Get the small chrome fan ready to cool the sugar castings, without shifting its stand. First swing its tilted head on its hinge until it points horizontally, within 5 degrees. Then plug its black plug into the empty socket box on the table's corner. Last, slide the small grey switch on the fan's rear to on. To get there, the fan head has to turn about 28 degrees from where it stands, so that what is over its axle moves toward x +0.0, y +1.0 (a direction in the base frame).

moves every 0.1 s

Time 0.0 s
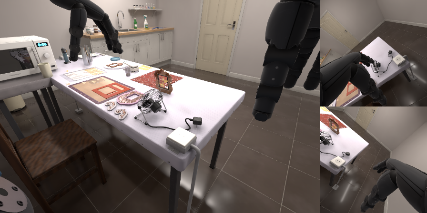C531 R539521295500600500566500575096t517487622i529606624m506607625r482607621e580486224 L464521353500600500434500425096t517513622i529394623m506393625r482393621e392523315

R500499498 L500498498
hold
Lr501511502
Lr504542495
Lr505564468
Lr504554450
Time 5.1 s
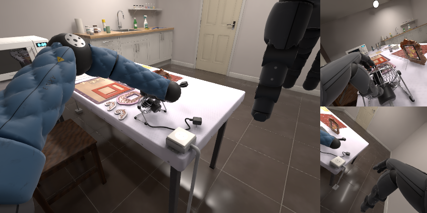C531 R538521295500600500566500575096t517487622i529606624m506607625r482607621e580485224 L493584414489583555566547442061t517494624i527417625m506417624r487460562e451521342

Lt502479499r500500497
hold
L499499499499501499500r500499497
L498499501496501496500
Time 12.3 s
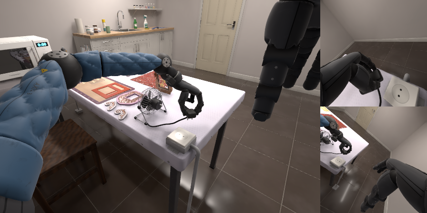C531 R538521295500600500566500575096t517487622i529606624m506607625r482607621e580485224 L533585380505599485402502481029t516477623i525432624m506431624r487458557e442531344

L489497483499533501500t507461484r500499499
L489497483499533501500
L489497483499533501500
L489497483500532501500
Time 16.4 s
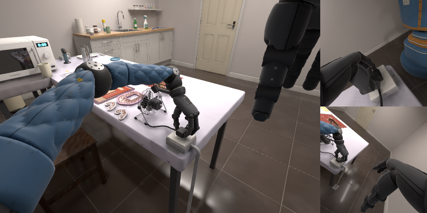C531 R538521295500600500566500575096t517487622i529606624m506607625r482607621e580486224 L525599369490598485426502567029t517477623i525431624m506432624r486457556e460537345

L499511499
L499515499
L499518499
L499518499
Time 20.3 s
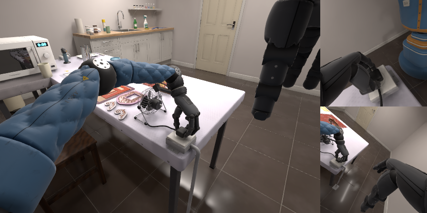C531 R538521295500600500566500575096t517487622i529606624m506607625r482607621e580485224 L525598368486598484426501568029t517478623i525431624m506432624r486457556e463535345

L498493499502500497500
L498490499
L499486499
L499484499500500499500
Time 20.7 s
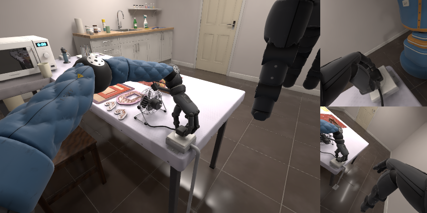C531 R538521295500600500566500575096t517487622i529606624m506607625r482607621e579485224 L525596368489598485426502568029t516477623i526431624m506431624r486457556e460533344

L499484499500498500500
R501500499 L500486499500488500500
L501486499500477500500
L500489498500469500500
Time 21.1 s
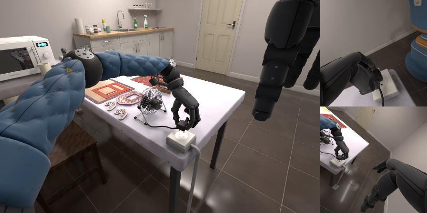C531 R538521295500600500566500575096t517487622i529606624m506607625r482607621e580485224 L525590369492598484415502553029t516477623i525431624m506431624r486457556e453529344

L500493497500464500500
L501495497500463500500t506461485m500519492
L502495498500463500500
L502495498500462500500
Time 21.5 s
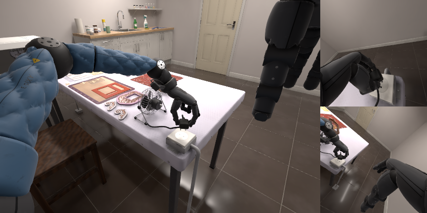C531 R538521295500600500566500575096t517487622i529606624m506607625r482607621e580485224 L526588368502598482400502500029t516477623i525432624m506432624r486457556e438522341

L502496497501462500500
L503496496501464500500
L503495496500466500500e532444474
L501496498500474499500e535454476
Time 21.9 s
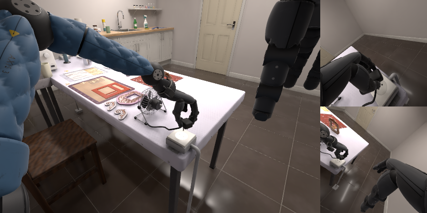C531 R538521295500600500566500575096t517487622i529606624m506607625r482607621e580485224 L527587367511598486415502448029t516477623i525432624m506432624r486457556e441501332

L499497500500484500500e524475485
L499499499500489500500e515489493
L499499498500491500500e508496497
L500498497500491501500e503500500
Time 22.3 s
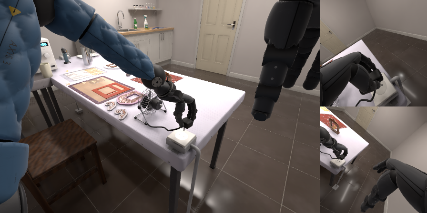C531 R538521295500600500566500575096t517487622i529606624m506607625r482607621e580486224 L527586367514598488427502432029t516478623i525432624m506432624r486457556e448493326

L501498498500491501500e501501501
L501498498500491500500t507461484e502502502
L500498498500490500500e502501501
L499499498500486500500e498505504
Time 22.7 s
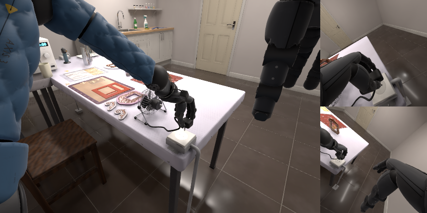C531 R538521295500600500566500575096t517487622i529606624m506607625r482607621e580485224 L527586367515598490437502422029t517478623i525432624m506432624r486457556e448493326

L498500497500480500500e492513510
L497500498500475500500e491518514
L497500499501470500500e498520515
L497501498501465500500e506522516
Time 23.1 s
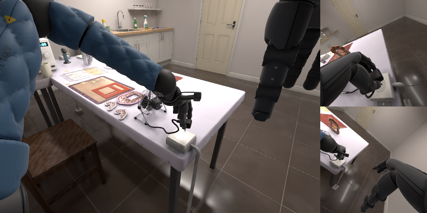C531 R538521295500600500566500575096t517487622i529606624m506607625r482607621e580486224 L526587368517598497469502405029t518478623i525432624m506432624r486457556e444500331

L497501498500463500500e515525517
L497501498500462500500e520524516
L496501497500462500500e525528516
L496502497500462500500e527528514
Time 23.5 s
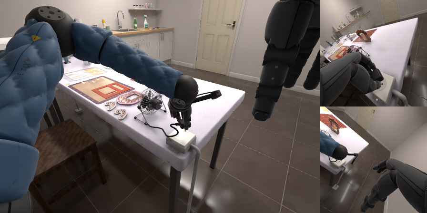C531 R538521295500600500566500575096t517487622i529606624m506607625r482607621e580485224 L525588368517598507526503403029t518478623i525432624m506432624r486457556e450510338

L497503498499464500500e528526511
L498505498499468501500
L499507498500475501500e526511502
L501508499500482500500
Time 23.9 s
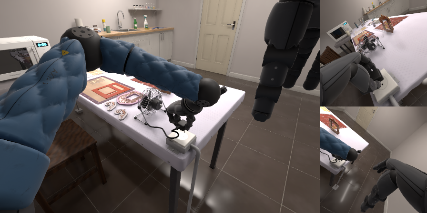C531 R538521295500600500566500575096t517487622i529606624m506607625r482607621e580485224 L524590368512598514567503426029t518478623i525432624m506432624r486457556e461518341

L501506499500490500500
L500501499
L500499498500499500500
hold
